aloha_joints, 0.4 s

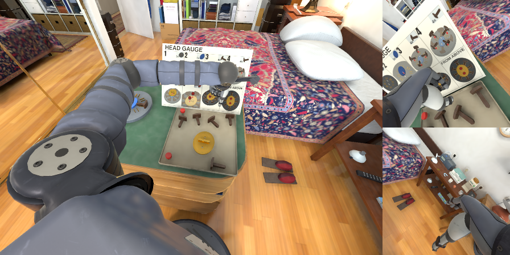R joints 113 43 -93 108 -107 103 -83, 539 -212 294, 0 0 -100, 80 -60 0, 96, tips 15 -12 123, 21 106 124, 4 106 125, -13 107 122, -28 104 102. L joints 80 50 -85 100 47 -87 88, 601 288 105, 0 0 -100, -81 -59 1, 10, tips 15 -29 125, 16 -65 126, 6 -43 74, -10 -40 66, -21 -39 60. Torso joints 596. Base. Camera 109 49 553, 49 41 -77, 64 -77 0
[1.396, 0.871, -1.475, 1.750, 0.813, -1.516, 1.528, 0.11, 0.015, -0.029, 0.125, 0.016, -0.065, 0.126, 0.006, -0.043, 0.074, -0.010, -0.040, 0.066, -0.021, -0.039, 0.060, 1.978, 0.743, -1.629, 1.885, -1.860, 1.803, -1.456, 1.00, 0.015, -0.012, 0.123, 0.021, 0.106, 0.124, 0.004, 0.106, 0.125, -0.013, 0.107, 0.122, -0.028, 0.104, 0.102, 0.596, 0.000, 0.000, 0.000]

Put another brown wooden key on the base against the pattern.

[1.378, 0.679, -1.531, 1.586, 0.775, -1.500, 1.606, 0.10, 0.015, -0.029, 0.125, 0.015, -0.065, 0.126, 0.006, -0.043, 0.074, -0.010, -0.040, 0.066, -0.021, -0.039, 0.060, 1.982, 0.741, -1.626, 1.883, -1.856, 1.806, -1.458, 1.00, 0.015, -0.012, 0.123, 0.021, 0.106, 0.124, 0.004, 0.106, 0.125, -0.013, 0.107, 0.122, -0.028, 0.104, 0.102, 0.595, 0.000, 0.000, 0.000]
